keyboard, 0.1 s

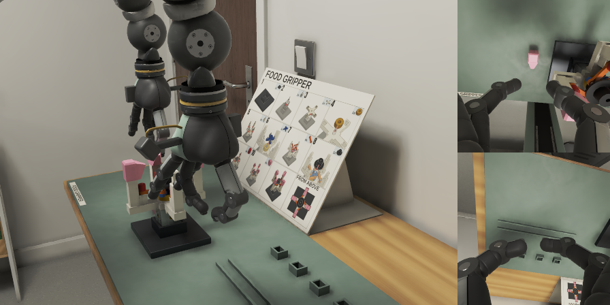R -36 296 610, 1 100 0, -67 0 75, 14, tips 0 -17 129, 23 102 129, 0 15 131, -23 102 129. L -164 317 998, 0 100 0, 45 0 -89, 31, tips 0 25 145, 23 -101 131, 0 -23 146, -23 -100 132. Base. Camera 479, -1 32 95, 100 4 0

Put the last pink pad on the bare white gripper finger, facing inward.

L> f20
